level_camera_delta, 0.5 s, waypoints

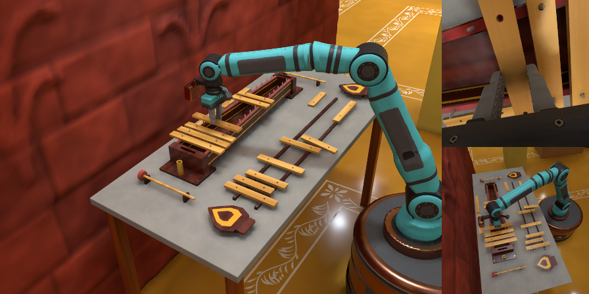R -68 909 1538, 0 100 0, -60 0 -80, 29. Base. Camera 1800, -3 56 83, 100 5 0

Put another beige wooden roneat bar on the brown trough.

R497504500500499500471 B500500500
